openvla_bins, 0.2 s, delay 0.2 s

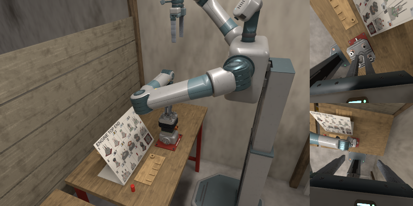R 136 -392 1193, 6 86 50, 40 -48 78, 128. L 89 57 1330, 6 86 51, -71 -32 63, 20. Base. Camera 977, -6 -86 -50

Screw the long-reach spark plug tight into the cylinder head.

128 128 128 128 128 128 255 128 128 128 132 199 170 0 128 128 128
